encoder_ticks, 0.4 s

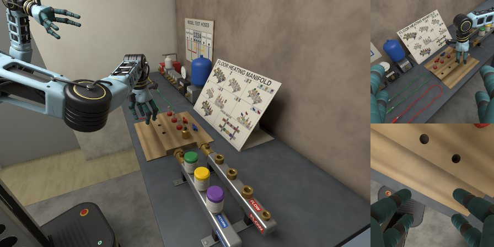R joints 52 43 -59 95 64 -95 124, 483 -213 117, 0 0 -100, 17 -98 0, 50, tips 19 -33 131, 19 33 131, -19 33 131, -19 -33 131. L joints 25 40 14 142 -93 89 -102, 395 157 450, 54 -72 -43, -84 -49 -24, 112, tips 19 66 131, 19 -66 131, -19 -66 131, -19 66 131. Torso joints 764. Base. Camera 154 -835 514, 56 63 -54, 73 -68 -4
2637,2539,1372,3134,2771,970,3456,50,19,-33,131,19,33,131,-19,33,131,-19,-33,131,2337,2501,2212,3669,985,3060,885,112,19,66,131,19,-66,131,-19,-66,131,-19,66,131,764,0,0,2048

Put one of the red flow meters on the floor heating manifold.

2636,2540,1373,3136,2771,970,3456,50,19,-33,131,19,33,131,-19,33,131,-19,-33,132,2338,2501,2212,3671,986,3060,886,112,19,66,131,19,-66,131,-19,-66,131,-19,66,131,764,67,-32,2048
